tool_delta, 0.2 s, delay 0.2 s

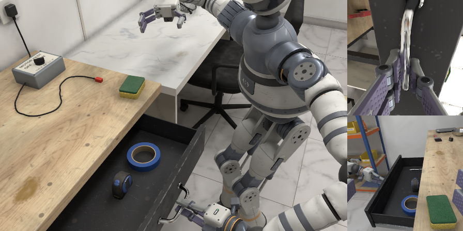R -51 479 1014, -20 16 -97, -97 13 22, 120. L 20 781 530, -74 26 62, -24 -96 11, 10. Camera 1539, -1 65 76, 100 1 0

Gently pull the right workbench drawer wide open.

R500499500500500500500 L483481437501499500490
